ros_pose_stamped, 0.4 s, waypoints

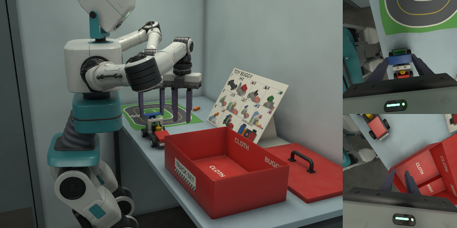R 340 -271 966, 0 0 -100, 88 -48 0, 36. L 277 61 886, 0 0 -100, 98 19 0, 83. Base. Camera 66 -1469 1375, 18 93 -30, 98 -19 -1
right_pose: {position: {x: 0.3396, y: -0.2705, z: 0.9658}, orientation: {x: 0.861, y: 0.509, z: 0.000, w: 0.000}}
right_gripper: {position: 0.0362}
left_pose: {position: {x: 0.2769, y: 0.0610, z: 0.8858}, orientation: {x: 0.636, y: 0.771, z: 0.000, w: 0.002}}
left_gripper: {position: 0.0827}
base: {forward: 0.0000, left: 0.0000, turn_left: 0.000}

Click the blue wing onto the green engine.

right_pose: {position: {x: 0.3397, y: -0.2713, z: 0.9660}, orientation: {x: 0.859, y: 0.512, z: -0.003, w: -0.002}}
left_pose: {position: {x: 0.2778, y: 0.0601, z: 0.8848}, orientation: {x: 0.637, y: 0.771, z: 0.000, w: 0.002}}
left_gripper: {position: 0.0727}
base: {forward: -0.0005, left: -0.0001, turn_left: 0.000}
